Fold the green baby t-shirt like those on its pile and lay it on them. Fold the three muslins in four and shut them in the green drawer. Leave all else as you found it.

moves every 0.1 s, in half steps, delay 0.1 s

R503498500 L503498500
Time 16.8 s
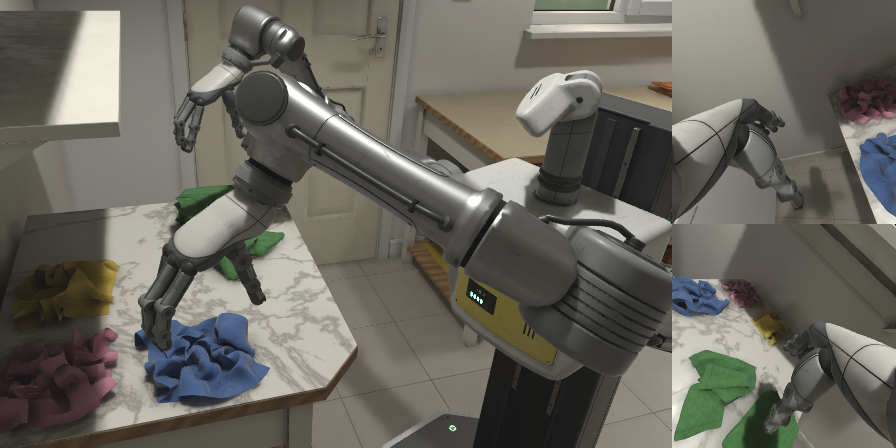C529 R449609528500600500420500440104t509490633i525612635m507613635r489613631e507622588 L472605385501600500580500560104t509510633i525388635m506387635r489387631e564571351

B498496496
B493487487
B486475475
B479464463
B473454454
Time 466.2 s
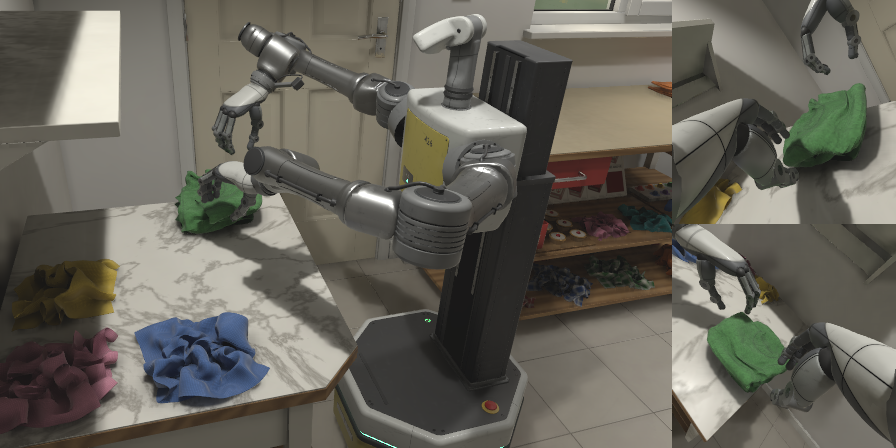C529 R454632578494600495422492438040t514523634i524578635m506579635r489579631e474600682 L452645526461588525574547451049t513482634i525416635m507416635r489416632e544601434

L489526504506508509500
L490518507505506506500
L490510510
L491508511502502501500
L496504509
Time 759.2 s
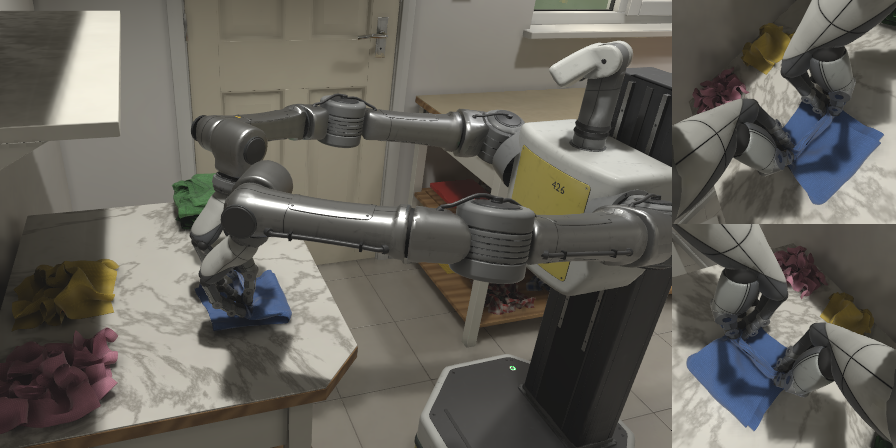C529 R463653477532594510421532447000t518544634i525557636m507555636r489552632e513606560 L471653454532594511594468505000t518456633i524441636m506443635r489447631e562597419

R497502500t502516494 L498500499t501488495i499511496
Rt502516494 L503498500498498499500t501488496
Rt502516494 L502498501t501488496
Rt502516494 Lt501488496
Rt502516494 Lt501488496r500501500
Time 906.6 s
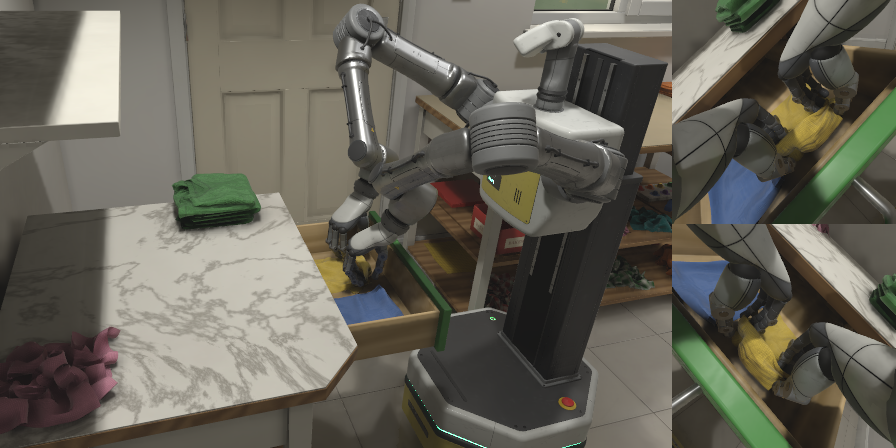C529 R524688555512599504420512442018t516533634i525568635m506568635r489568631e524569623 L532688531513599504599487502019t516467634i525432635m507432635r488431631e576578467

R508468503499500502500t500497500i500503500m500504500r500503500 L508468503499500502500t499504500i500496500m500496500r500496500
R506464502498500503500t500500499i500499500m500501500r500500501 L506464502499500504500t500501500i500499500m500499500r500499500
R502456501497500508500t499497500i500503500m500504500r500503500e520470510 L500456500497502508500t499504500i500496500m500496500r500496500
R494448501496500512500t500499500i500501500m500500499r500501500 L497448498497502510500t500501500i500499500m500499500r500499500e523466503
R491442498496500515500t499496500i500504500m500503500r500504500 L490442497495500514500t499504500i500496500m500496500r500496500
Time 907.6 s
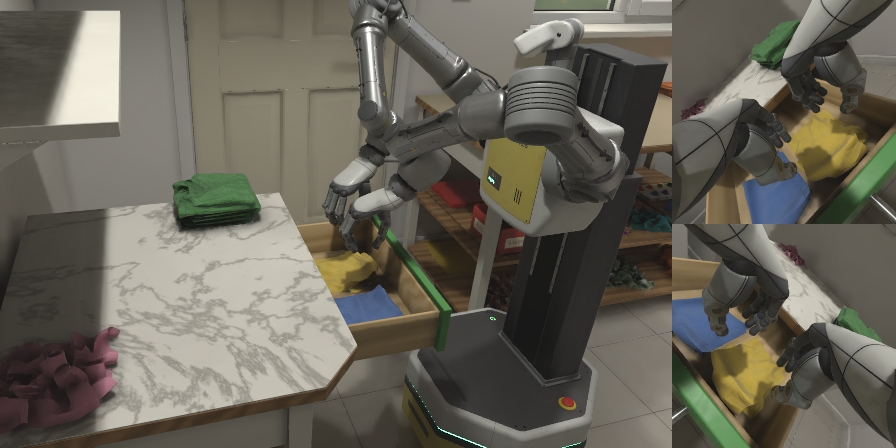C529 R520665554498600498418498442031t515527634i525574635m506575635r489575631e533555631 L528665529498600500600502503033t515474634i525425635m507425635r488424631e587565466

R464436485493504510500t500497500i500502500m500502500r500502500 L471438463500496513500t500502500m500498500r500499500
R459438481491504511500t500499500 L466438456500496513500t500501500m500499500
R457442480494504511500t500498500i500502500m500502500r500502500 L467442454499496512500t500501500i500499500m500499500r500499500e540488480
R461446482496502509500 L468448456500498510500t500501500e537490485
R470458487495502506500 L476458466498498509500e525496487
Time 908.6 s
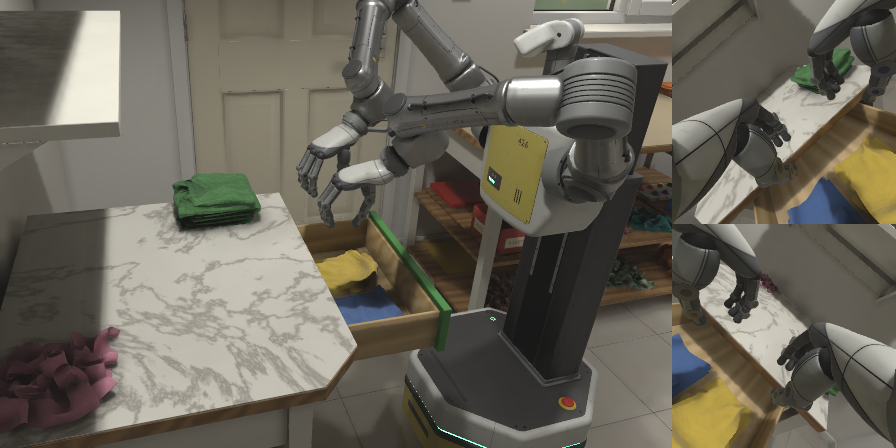C529 R504643547486599491417483447037t514524634i525578635m506578635r488578632e540547636 L515643513483599499598517508037t514476634i525423635m507423635r488422631e602559458

hold
R505502504501500498500 L505502504498502499500
R508508506502500497500t500501500i500499500r500499500 L508506509500502497500t500499500m500501500r500501500
R516518512503498492500t500503500r500498500 L515518517500502493500t500498500i500501500r500502500
R523530515506498489500t500507499i500497500m500498500r500496500 L521530521503502487500t500493499i500503499m500502499r500504500
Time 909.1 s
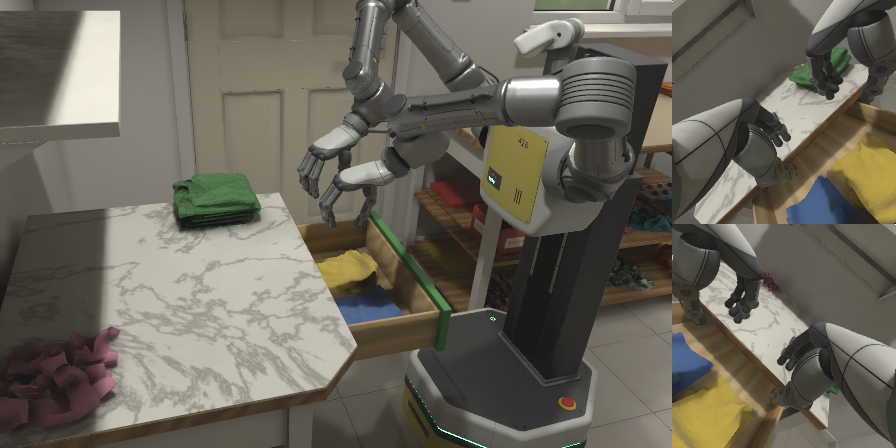C529 R505644547487599492417485447037t514524634i525577635m506578635r488578632e539548636 L516644514485599499599515507037t514476634i525423635m507423635r488423631e602559458

R529540517507496485500t500501500i500498500r500498500 L527540528503502482500t500499500i500502500m500502500r500502500
R534546518509496482500t500501500i500499500m500499500r500497500 L530544530503504480500t500499500i499500500m500501500r500503500
R533548520510496480500t500505499i500496499m500499499r500497500e482520497 L531546532504504478500t500496499i500502500m500502500r500503500
R532548517510496480500t500501500i500498500m500498500 L530546530504504478500t500499500i500501500r500502500
R529544512509496479500t500503500i500496500m500496500r500497500 L525546527504504478500t500497500i500504500m500505500r500503500
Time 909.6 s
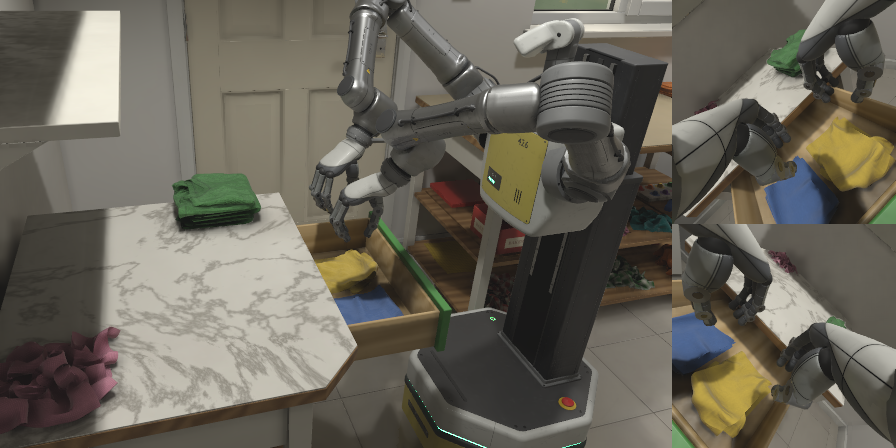C529 R513656552502600499418501443028t515530633i525573635m506576635r489573632e536551636 L524655521501600502600498504029t515471633i525425635m507425635r488427631e596562460

R527544511509498479500t500501501i500497501r500497500 L521544526504504478500
R524544508509498479500i500497500m500496500 L519544525506502479500t500498500i500504500m500504500e466522512
R525544504507498480500t500502500m500499500 L519542525506502482500t500499500i500501500m499500500r500501500
R524542501506500482500t500499500i500499500 L516542522506500482500t500502500i500499500m499500500
R524540498505500484500t500501500i500499500m500498500 L514540521506500482500t500499500i500502500m500501500
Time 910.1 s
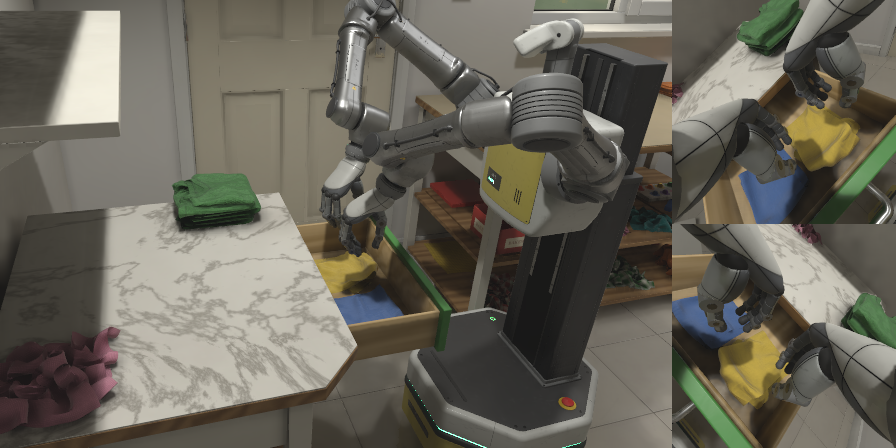C529 R520667554520598506421520443022t515532634i525569635m506571635r489570632e530559635 L529667528520598506598480501024t515469634i525429635m506430635r488430631e588567463

R517538498505500484500t500505499i500497499m500499500 L511540516506500482500t500495499
R511538499505500484500t500500501i500499500m500501500 L507536510505500484500t501487497i499507498m500504499
R506536499504500488500t500499500i500501500m500499500e479534489 L504534505503500490500t500501500i500501500m500501500
R503532500t500498500 L503532502t499501500i501500500
R504528501i500501500 L504530501t499507502i501496501
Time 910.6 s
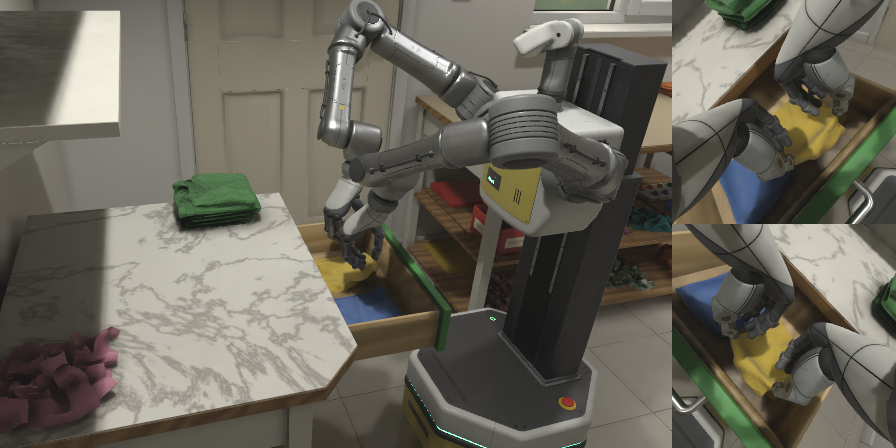C529 R524677554532594511424533444021t516532634i525569635m506570635r489570632e524568632 L531677531533594510594467501015t516464633i524433634m506432635r488430631e581575464

R503528502 L504528501t499501501i500499500
R502528501 L502526501t500495499i499502499m500501499
R500526500 L500526500t501490497i499506499m500503499
R500522500 L500524500t500501501i500500501m500499501
R502518501 L502518501t499505502m500498501
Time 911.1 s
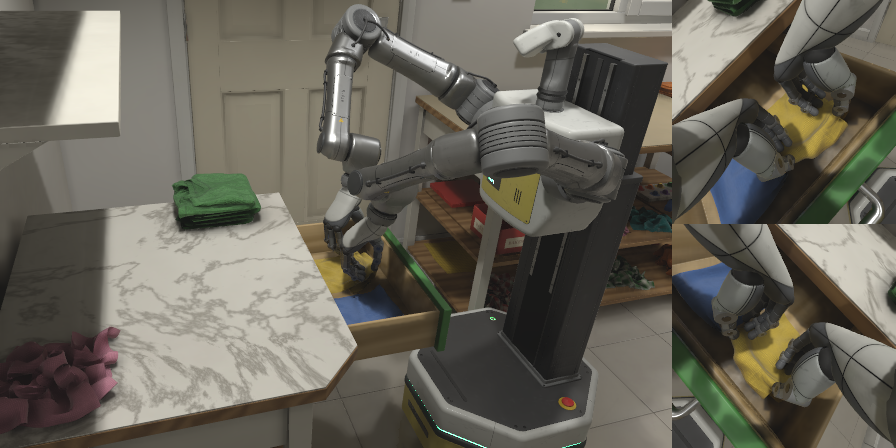C529 R524685554532594511424533444021t516532634i525569635m506569635r489570632e522572629 L532685531532594510595467501011t517461632i524435634m506434634r488430631e578579464

R502514501 L502512501e492504507
R502508501 L502508501
Lt500501500
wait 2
R502500501
L503500500
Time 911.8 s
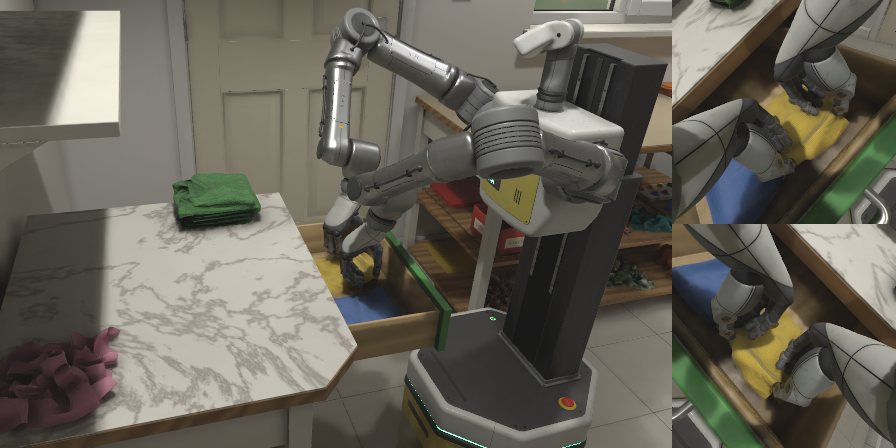C529 R524687554532594511424532444021t516532634i525569635m506569635r489570632e521574627 L532687531532594510595468501020t516467634i525432636m506431635r488430631e576580466

L502502501
R503500500 L502502501
L502502501
L502502501
R502500501 L502504501
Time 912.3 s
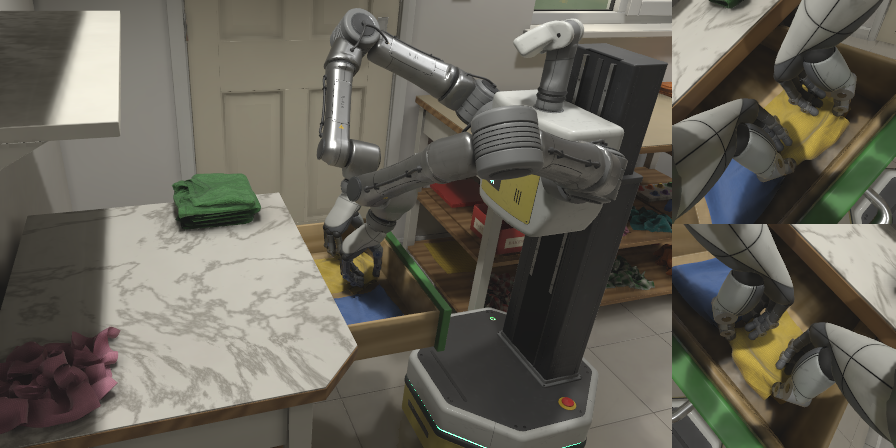C529 R524688554532594511424532444021t516532634i525569635m506569635r489570632e521574627 L532688531532594510595468501020t516468634i525432636m506431635r488430631e576580466

R502502501
L502502501
R502502501 L502502501
Li500499500
L502502501
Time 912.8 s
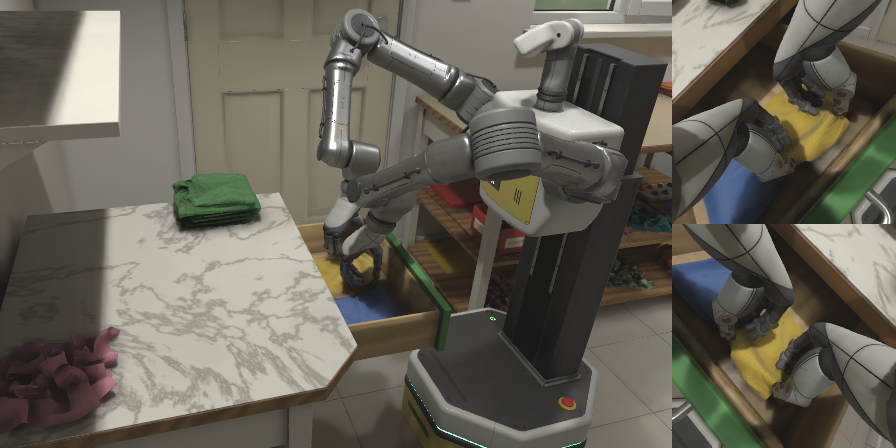C529 R524688554532594511424532444021t516532634i525569635m506569635r489570632e521574627 L532689531532594510595468501020t516468634i525432636m506431635r488430631e575581466

L502502501t500501500i501498500m500499500
R500500500 L502504501
R498500499499500502500t500497500i500503500m500503500r500503500 L500502500500500503500t500502500i500497500m500498500r500498500
R496500499498500503500 L497502498t500502500i500496500m500498500
R494498501498500506500 L495500496499498504500
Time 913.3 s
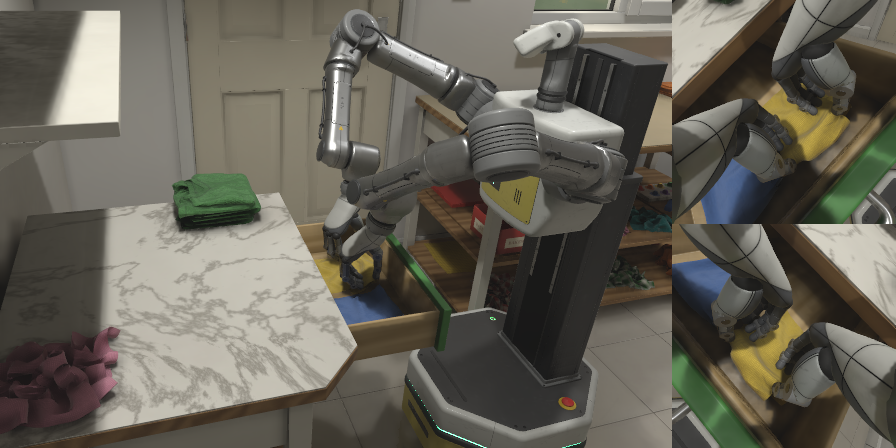C529 R524689553532594510424532444021t515532634i525570635m506569635r489570632e521575627 L531690531532594510595468501023t515469634i525430635m506430635r488430631e575582466

R494500501498500506500t499496500i500504500m500504500r500504500 L494500495498498506500t499504500i500494500m500496500r500496500
R493500500498500506500t500497500i500503500m500503500r500503500 L494500495498500509500t500502500i500497500m500498500r500498500
R493500500498500509500t499495500i500505500m500506500r500505500 L495502496498500509500t499505500i500495500m500495500r500495500
R494500501498500509500t500498500i500502500m500502500r500502500 L497502498497500508500t500502500i500499500m500498500r500498500
R497502500498500509500t499495500i500505500m500505500r500504500 L497502498497500508500t499505500i500495500m500495500r500496500
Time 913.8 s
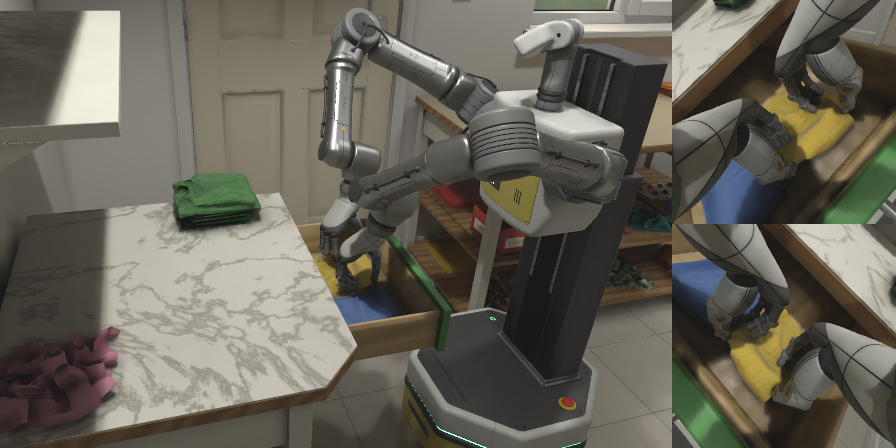C529 R521689553527596509422527443032t515527634i525575635m506575635r489576632e522573625 L529691530526596509596474501031t515472634i525424635m506426635r488425631e575581466

R497502500496500509500t500498500i500502500m500502500r500502500 L497502498497500508500t500502500i500498500m500498500r500499500
R497502500497500510500t499495500i500505500m500505500r500505500 L497504498497500510500t499504500i500494500m500494500r500496500
R496502502497500510500t500498500i500502500m500502500r500502500 L497504498497500510500t500501500i500497501m500496501r500498500
R496502502498500509500t499495500i500505500m500505500r500505500 L498502499497500508500t499504500i499493500m500492501r500495500
R499502502498500506500t500498500i500502500m500502500r500502500 L501502498498500506500t500502499i499496500m500494501r500499500
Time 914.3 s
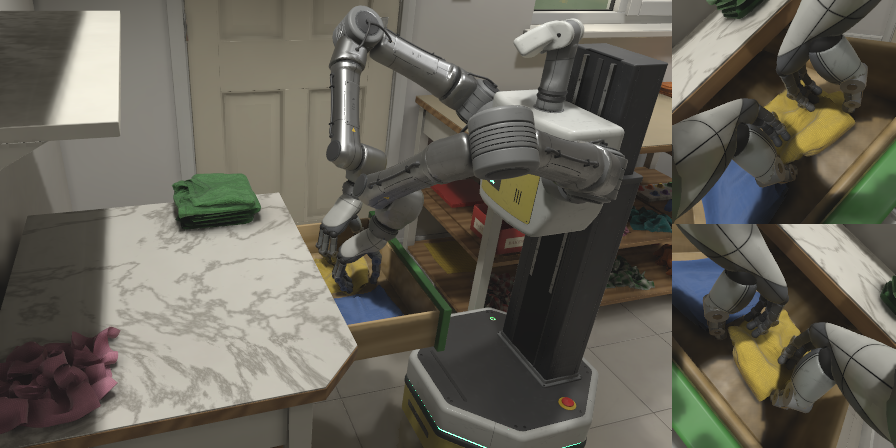C529 R520690553519598506420519442043t514521634i525580635m506580635r488581632e523572623 L528691529518598507598481502040t514477634i525421635m506422634r488420631e575581467

R500502500499500504500t499495500i500505500m500505500r500504500 L501504498498500503500t499505500i499492500m500491501r500496500
R500504500t499495500i500506500m500505500r500505500 L501504498498500503500t499507500i500490500m500488501r500494500
R500504500499500502500i500506500m500505501 Li500489500m500487501r500493500
Rm500504501 L502502501i500491500m500489501
Rm500504501 Lm500491501
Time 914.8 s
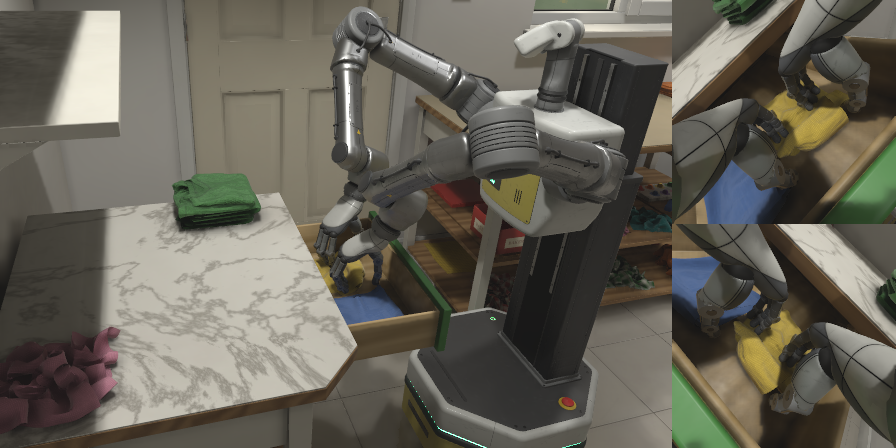C529 R519691553515599505420515442055t513515634i525587635m506585635r488588632e522573623 L527691528514599505599486502058t513485634i524410635m506412635r488412632e575581467

Rm500505501 L502504501i501497500
Lm500495501
Li501500501
Ri500501501m500505502 Lm500497502
R503502500502502501500t500499500i500502501 L500502500502500494500i500502501
R503502500502508501500m500506502 L497502500503500490500m500498501
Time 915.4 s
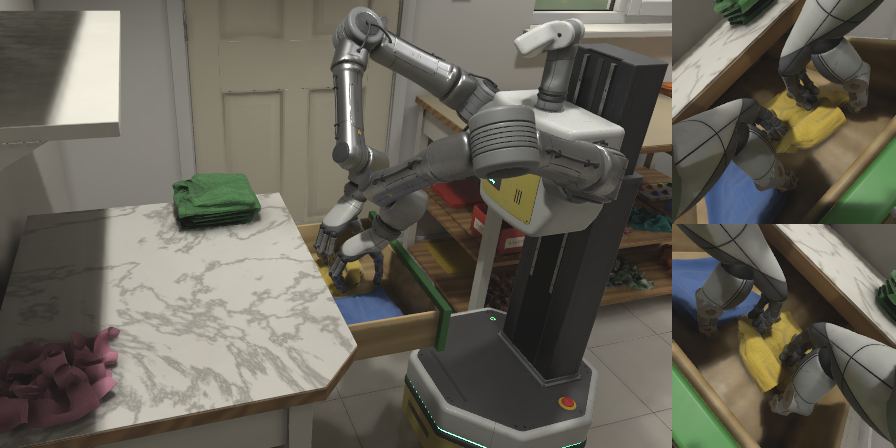C529 R519690553514599505419514443057t513514634i525588636m506587635r488588632e522572622 L527691528515599505599485502061t513486634i525409636m506410635r488411631e575581467

R506504499503512502500t500498500i500503500m500507501r500502500 L497502500505498484500i500502500m500498501
R508504499502516504500 L497502500505500481500i500502500m500498501
R508504499501516506500t500498500i499503500m500508501r500502500 L498502499506500482500i501503500
R508504499500516507500 L498502499505500484500i501503499m500498501
R510504497500516510500t500498500i500503499m500507500r500502500 L500504500505500486500m500498501
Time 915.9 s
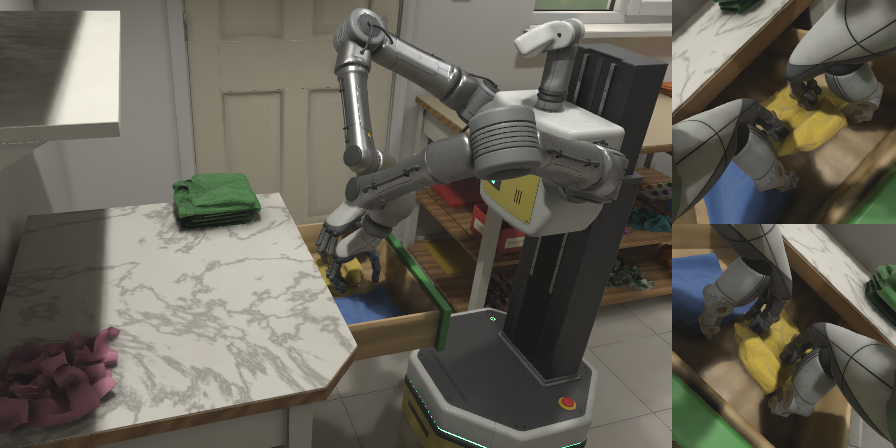C529 R520691552511599504413511452062t512512634i525591636m506591636r488590632e523573619 L526690528526596509597474502059t513486634i525411636m507411635r488411631e575581466

R510504497499516512500 Lm500499501
R507504498497514510500i501500500 Li499501500
R506504499497510508500t500499500 L506504502i499500501
R504502501498506506500m501501500 L506502502
Rm501500501
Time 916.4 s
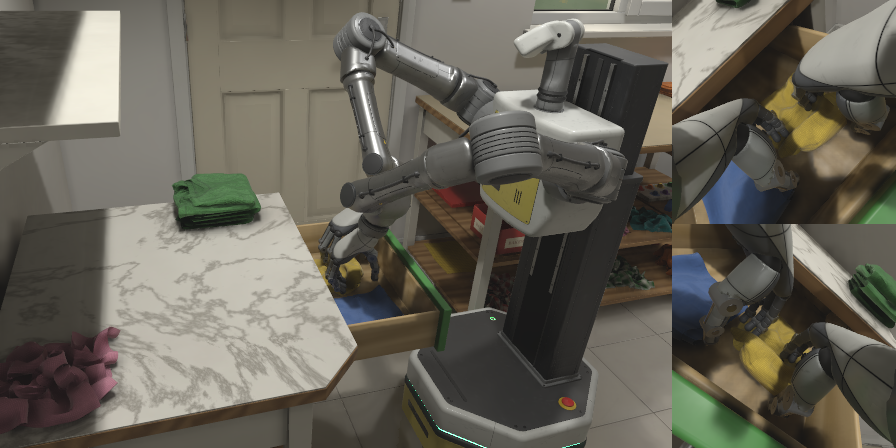C529 R521691552502600500407502463067t512510634i525592636m507596635r488592632e523574613 L526690528529595510596471502058t513486634i525413636m507412635r488411631e575582465

Rt500502500i500497500m500497500r500498500
R500500500m500495500
R498500499t501503500i500496500r500497500 Li500500499
R497500500m500495500
R497500500500500503500t501504500i500496500m500495500r500496500 L503502502
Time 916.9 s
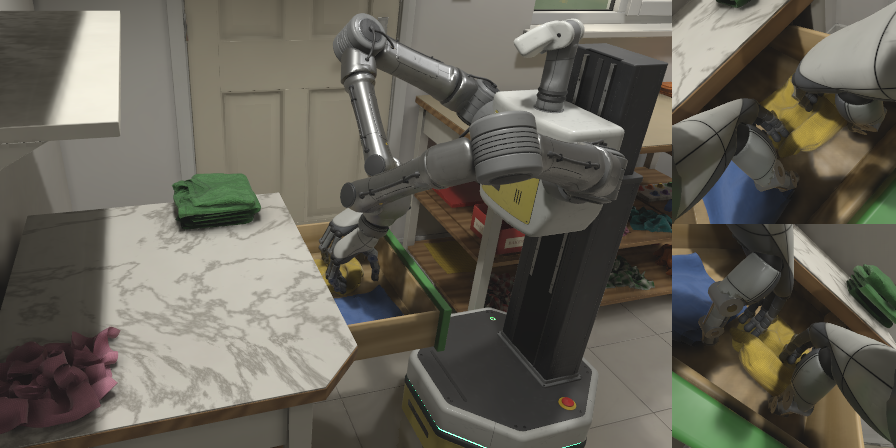C529 R521692551501600501407502463061t512513634i525589636m507592635r488589632e523575612 L526690528529595510596470502058t513486634i525413635m507412635r488411631e575582465

R497500500m500495500
R497500498500500500500t501504500i500496500m500495500r500496500
R496500499t499500500i500499500m499500500r500497500 L503504502
R497502500t500508499i499495499m500498499r500495500 Lm500499502
R497502500t501516498i499491499m500496499r500495500
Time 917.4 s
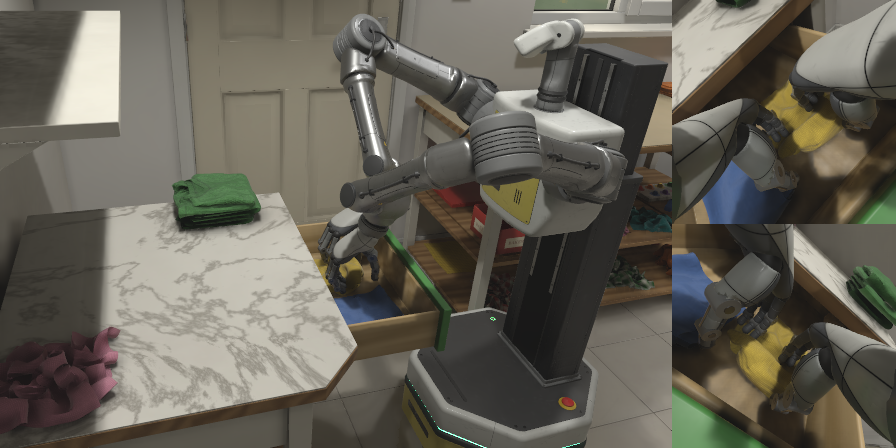C529 R519692551501600501407501463051t513517634i525583635m506586635r488584632e523575612 L526690528529595510595470502058t513486634i525412635m507412635r488411631e575582465

R496502499t501521496i499488498m500494499 L504502501
R496502499t501517497i500489499m500493500r500496500 Lm500498501
R497502500t500512498i500491499m500493500r500494500 Lm500498500
R497502500500498500500t499506499i500494499m500494500r500493500
R497502500500496500500t499504500i500494499m500494500r500493500
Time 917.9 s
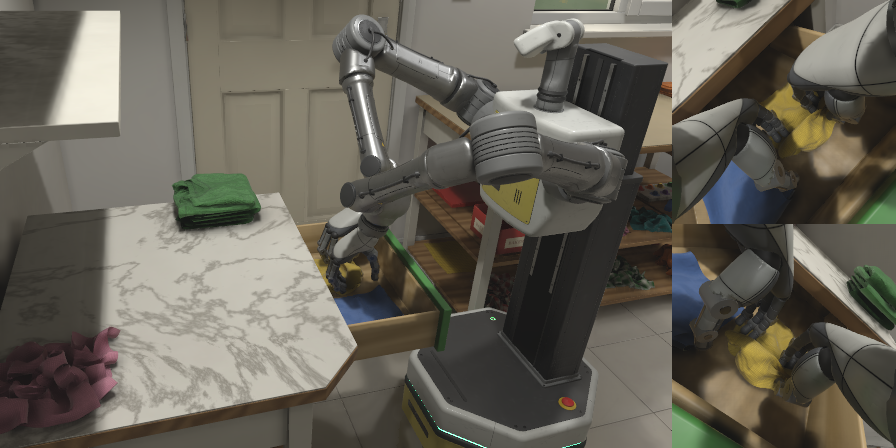C529 R518692550501600501407501463019t517539631i524570634m507578634r488576632e523575612 L526689528529595510595470501058t513486634i525412635m507412636r488411631e575582465

R497502500500496500500t499499501i500497500r500495500
R497502500500494500500t498498501r500496500
R497502500500494500500t498497501m500498501r500496500
R497502500500494500500t499499501m500498501
R497502500498494499500t499499501
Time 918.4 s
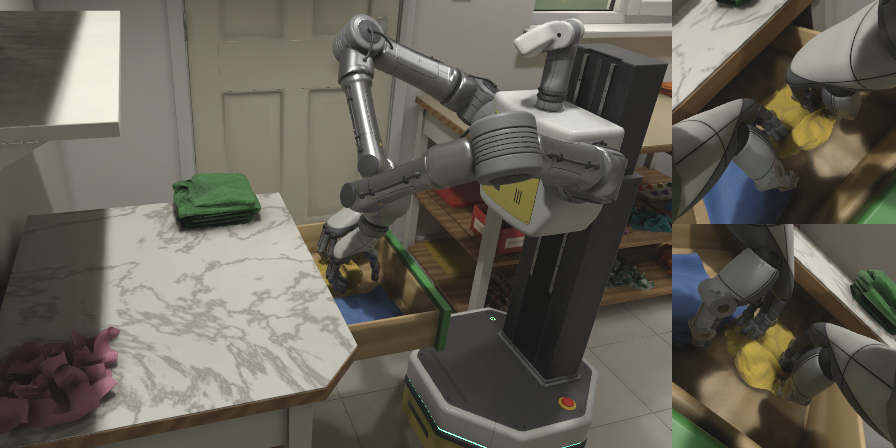C529 R517692550500600501409501458015t517538632i524566634m506571634r488568632e523575613 L526689528529595510595470501058t513486634i525412635m507412636r488411631e575582465

R496502499498494499500t500505499i500497500m500498500r500498500
R494502501500494500500t500506498i500496500m500498500 Lm499499500
R496502499500494500500t500511497i499494499m500497500r500498500
R497502500500494500500t500509497i499495499r500498500
R497502500500494500500t500509497i499494498m500497500r500498500
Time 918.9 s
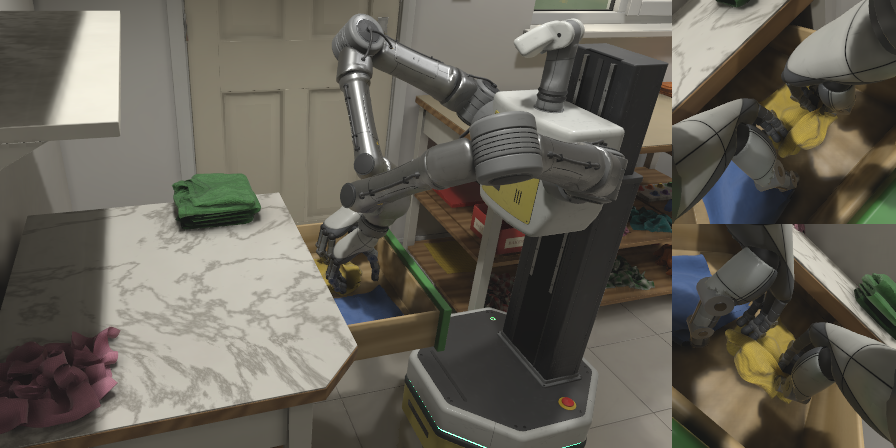C529 R516692550501600501411501454005t518543631i524562634m506567633r489565632e522575615 L526690528530595511595470501058t513486634i525412635m506412635r488411631e575582465

R497502500500494500500t500508497i500494498r500498500
R496502499500494500500t500508497m500497500 L503504502
R496502499t500509497i500494498r500498500
R496502499500496500500t500509497i499494498m500498500 Lm500498501
R496502499500494500500t500509497 L504502501
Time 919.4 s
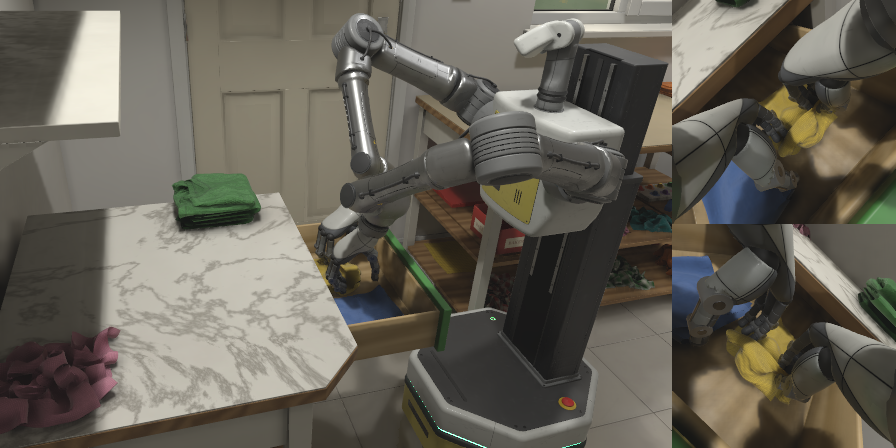C529 R515692549500600501413501450001t518545631i524561633m506564633r489562632e522575616 L526690528529595510595470501057t513486634i525413635m506413635r488411631e575583465

R496502499500494500500t500509497i499493498m500498500r500499500 Lm501498501
R496502499500494500500t500510497r500499500
R496502499500494500500t500510497
Rt500511497i499492498m500498500r500498500
R497502500498498499500t500511496m500497499 Lm500498501
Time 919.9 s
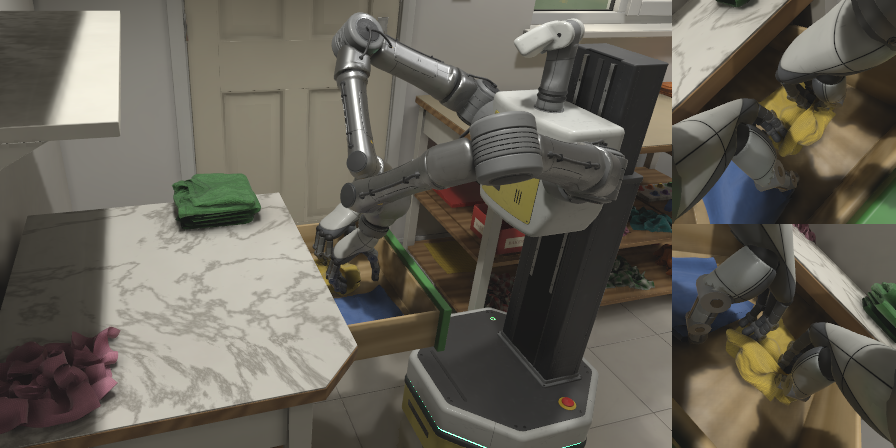C529 R514692549500600501416501445000t518545632i524561634m506563634r489561632e522575617 L526690528529595510595470502058t513486634i525412635m507412635r488411631e575582465

Rt500511496i499491497
Rt501512495m500496499r500498500
R502502501t501512495
Rt501512495
Rt501513495i498491497
Rt501513495
Rt501513495
Rt501513495m500496499
R502502501499496504500t501513495i499490497 L503504502498500503500
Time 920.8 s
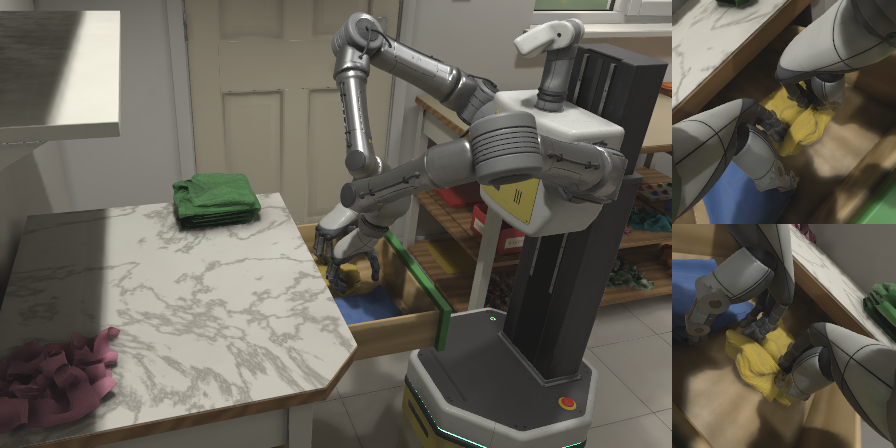C529 R513692549501600500417501445000t518545632i524560635m506562634r489558632e522575617 L526690528529595510595470502058t513486634i525412635m507412635r488411631e575582465

R503502502496492509500t501513495 L506506505494498511500
R503502502493490512500t501514495r500499500 L508506506492496517500
R502502504490488513500t501515495 L508504506491494518500
R503502502491490511500t501515495 L508504506491494518500i500500501m500497502
R503502502493492510500t501515494i498489495m500496498r500498500 L508504506491494518500
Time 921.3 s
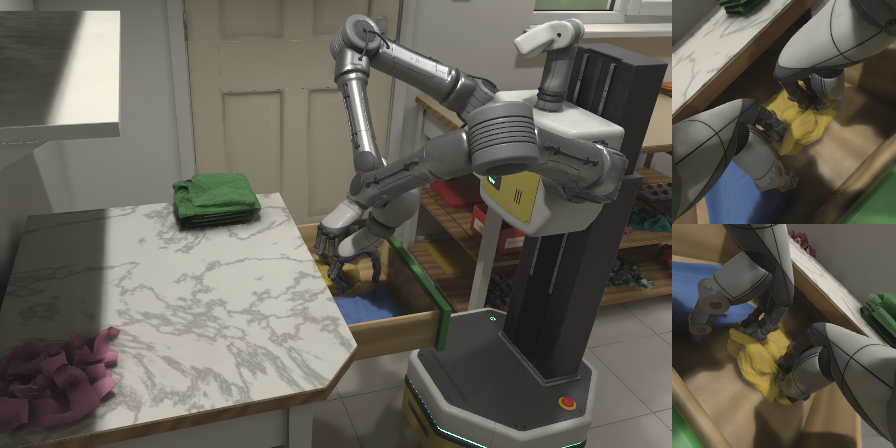C529 R513692549493600495422491439000t518545633i525560635m507562635r489557632e520578621 L527691528517598506598483506058t513486634i525412635m507412636r488411631e574579469

R502502501495494506500t501515494m500495498 L506504505493494520500
R502502501496494505500t501515494 L505506504493494520500m500498500
R502502501498496503500t501515494i499488496m499495498 L505504504493496515500
Rt501515494 Li500500499m500499499
Rt501515494 L500500503t500499500m500501499r500503500
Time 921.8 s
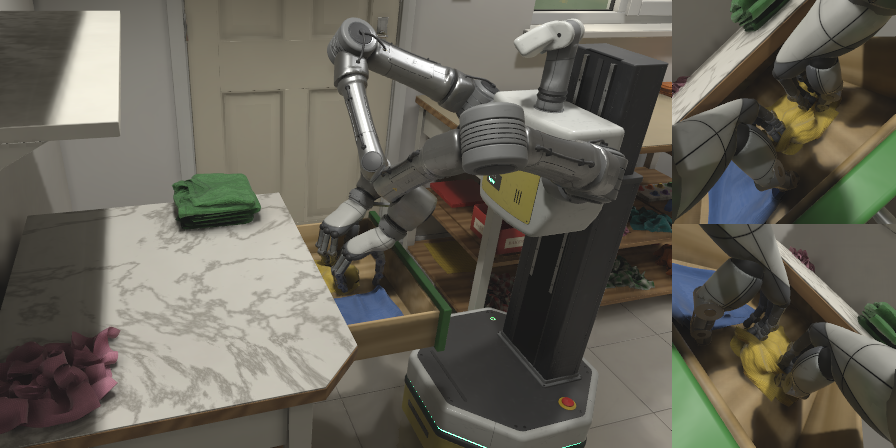C529 R514692549489599491425486435000t518545633i525560635m507561635r489556632e519579623 L527692529502600501599498511058t513486634i525412636m507411636r488411631e571581471

R500504500t501515494 L499500502t500495500i500503500m500503499r500506500
Rt501515494 L497500500t500499500i500501501m500502500r500501500
R502502501t501515494 L496500499t500497500i500503500m500504500r500502500
Rt501515494 L496500499t501497500i500504500m500505500r500502500
Rt501515494 L497500500i500502500m500501500r500505500
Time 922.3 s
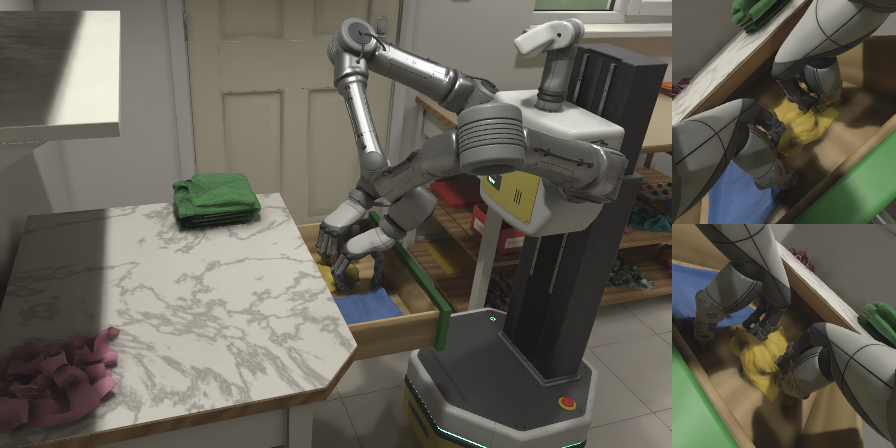C529 R514692549489599491425486435000t518545633i526560636m506562635r489556632e519579623 L526692529502600500599498511054t513484634i525414636m507414635r488415631e571581471

Rt501515494 L497500500t501491499i500505500m500502500r500505500
Rt501515494 L497500500t500498500i500502500m500503500r500502500
Rt501515494 L496500499t501497500i500505500m500505500r500503500
Rt501515494 L497498500i500502500m500501500r500503500
Rt501515494 L497498500t500493499i500505499m500501499r500505500
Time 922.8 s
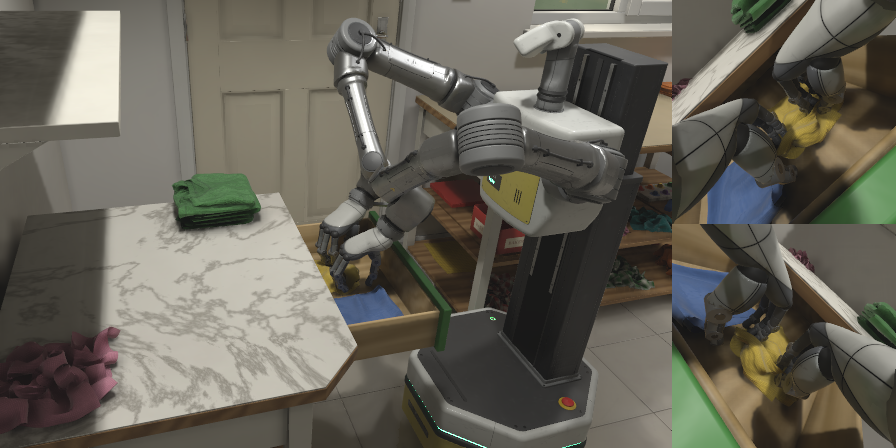C529 R514692549489599491425486435000t518545633i526560636m506562635r489556632e519579623 L525692529502600500599498511041t514477634i525421636m507420635r488421632e571582471

Rt501515494 L497500500t500499500i500502500m500502500r500501500
Rt501515494 L496500499t500498500i500505500m500505500r500503500
Rt501515494 L496500499t500499500
Rt501515494 L496498499t501497500i500505500m500505500r500504500
Rt501515494 L497498500500502500500t501496500i500503500m500505500
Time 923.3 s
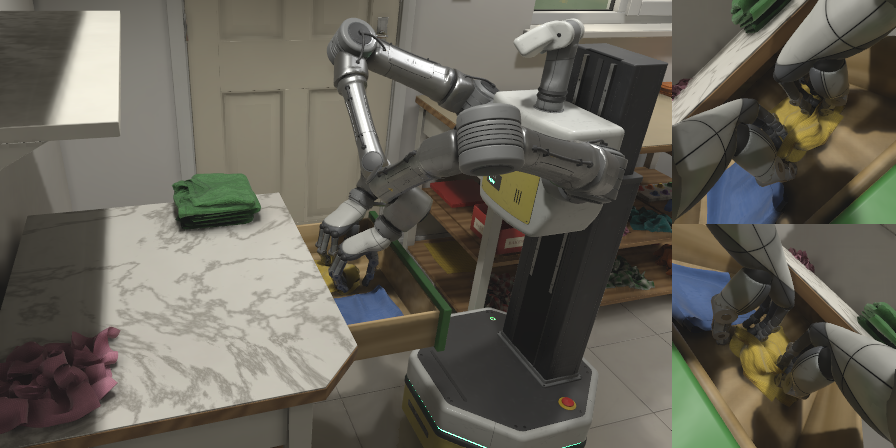C529 R514692549489599491425486435000t518545633i526560636m506562635r489556632e519579623 L524692529502600500599498511033t515474634i525426635m506424635r488425632e571582471

Rt501515494 L497498500500504500500t500496500m500501500r500505500
Rt501515494 L497500500t500501500i500501500m500501500r500502500
Rt501515494 L496500499500504500500t500499500i500504500m500503500r500503500
Rt501515494 L496502499500504500500t501497500m500505500r500502500
Rt501515494 L496502499500504500500i500505500r500504500
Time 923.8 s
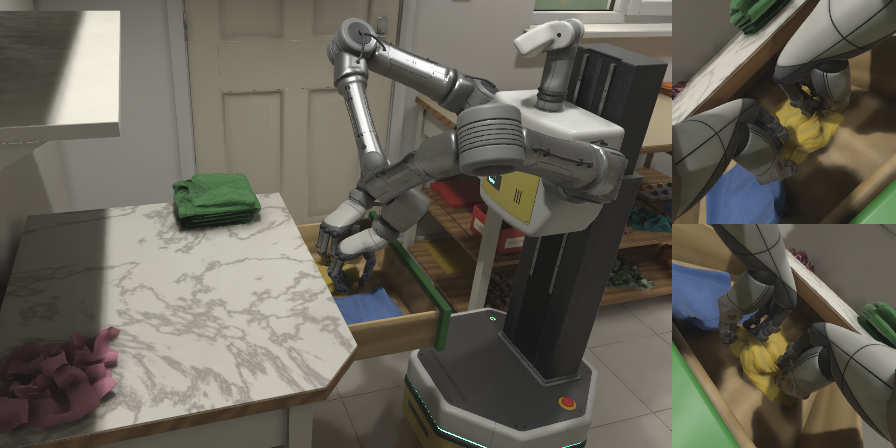C529 R514692549489599491425486435000t518545633i526560636m506562635r489556632e519579623 L523692528502600500600498508026t515471634i525430635m506428635r488430632e571582471

Rt501515494 L497502500500504500500t501496500m500504500
Rt501515494 L497504500500504500500t501496500i500504500m500505500r500504500
Rt501515494 L497504500500504500500
Rt501515494 L497502498t501496500i500504500m500504500r500504500
Rt501515494 L497502498500504500500t501495500m500503500
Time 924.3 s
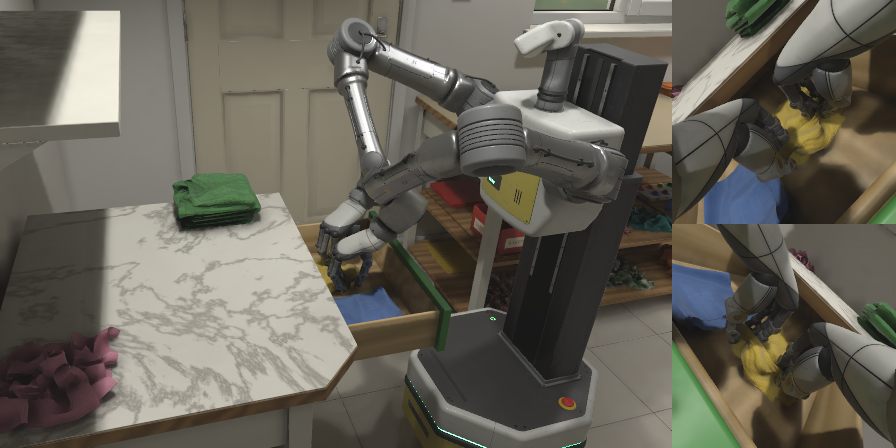C529 R514692549489599491425486435000t518545633i526560636m506562635r489556632e519579623 L521692528502600500600498504015t516467634i525436635m506436635r488435632e571582471

Rt501515494 L497504500i500504500m500504500r500504500
Rt501515494 L497502500500504500500t501495500
Rt501515494 L497502500500504500500t501495500i500505500m500505500r500505500
Rt501515494 Lt501495500i500505500m500505500r500506500
Rt501515494 L500504500500502500500t501494500i500505500m500505500r500506500
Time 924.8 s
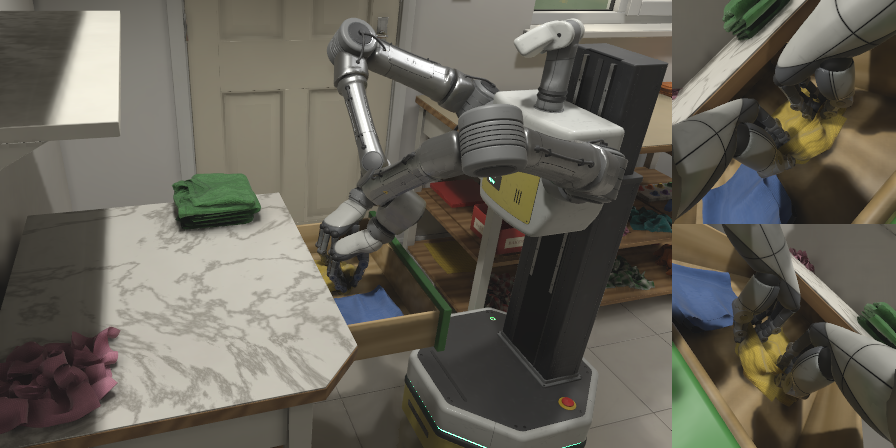C529 R514692549489599491425486435000t518545633i526560636m506562635r489556632e519579623 L520692528502600500600498501005t516463635i525441636m506442635r488441632e571582470

Rt501515494 Lt501492499i500506499m500505500r500506500
R500504500t501515494 L502502501t501497499i500503499m500506500
Rt501515494 Lt501488497i499506498m500503499
Rt501515494 Lt502481494i497510497m499505497
Rt501515494 Lt503474491i497513495m499506496
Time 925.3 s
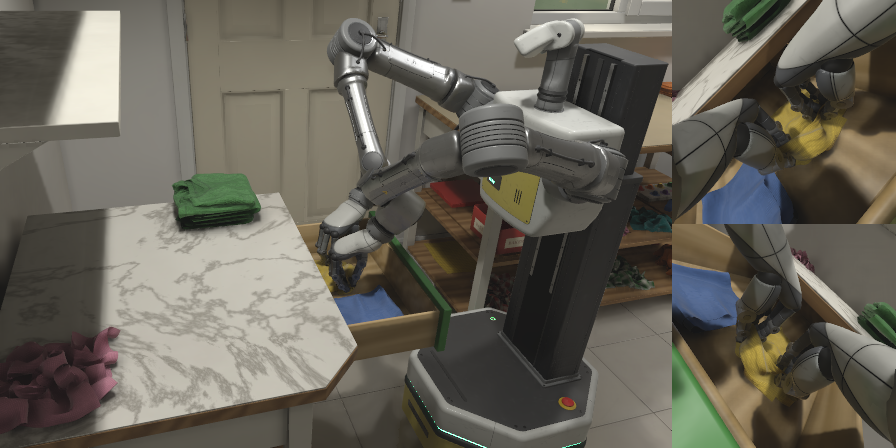C529 R514692549489599491425486435000t518545633i526560636m506562635r489556632e519579623 L520692528501600500600499501001t516462635i525444636m507446636r488448632e571582470

Rt501515494 L503504500t503476491
Rt501515494 Lt503477491
Rt501515494 Lt503477491
Rt501515494 Lt502478492
R502502501t501515494 L503504500t502478492
R502500501t501515494 L503502500499500502500t502478492
R500496500t501515494 L503498500499500504500t502478491
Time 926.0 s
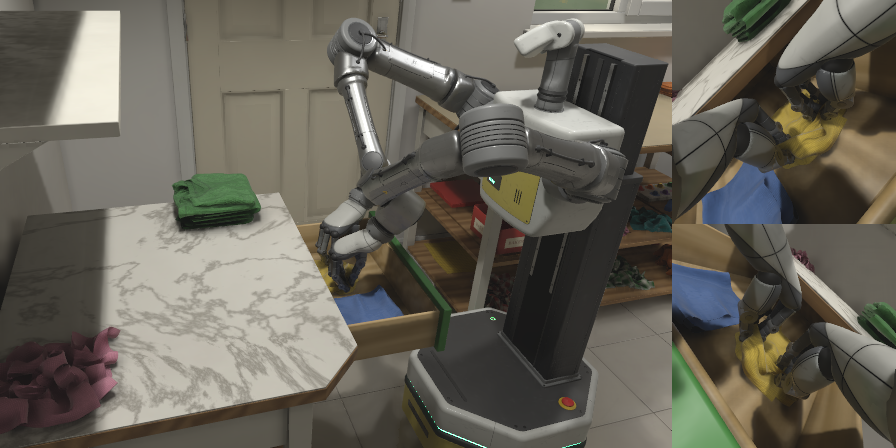C529 R514692549489599491425486435000t518545633i526560636m506562635r489556632e519579623 L520692528501600500600499501000t517457635i526444636m506446636r488448632e572581470

R499492502501502498500t501515494 L504494498501500506500t502478491
R499488502t501515494 L506490499500500507500t502478491
R499482502500502497500t501515494 L506484499498500509500t502478492
R499478502t501515494 L503480500499498512500t502478492
R497478500502502497500t501515494 L501478498499498512500t502478492
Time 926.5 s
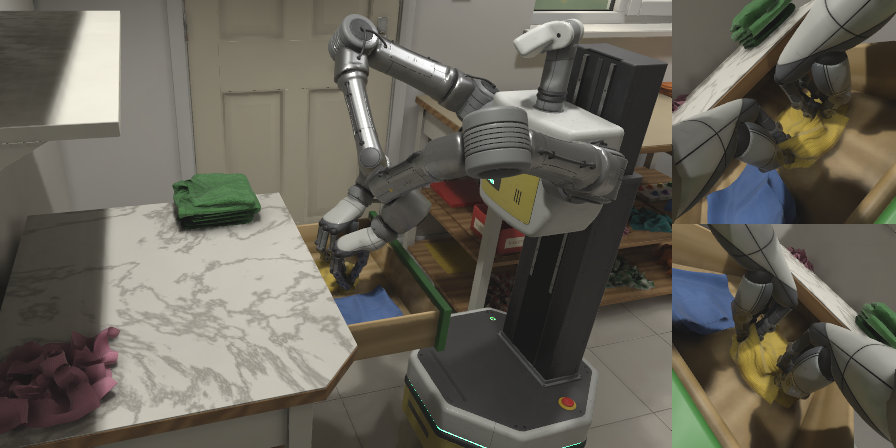C529 R513689549490599492424487436000t518545633i526560636m506562635r489556632e520577623 L520689528495600500600505501000t517457635i526444636m506446636r488448632e573582469

R497478500500502500500t501515494 L501478498500500510500t502478491
R497476500498502503500t501515494 L501476498500500510500t502478491i495514494m500507496
R496474502495502506500t501515494 L500474500500500513500t502478491
R497472500494502508500t501515494 L498472499499498512500t502478491
R496470499493502510500t501515494 L497472498499498512500t502479491
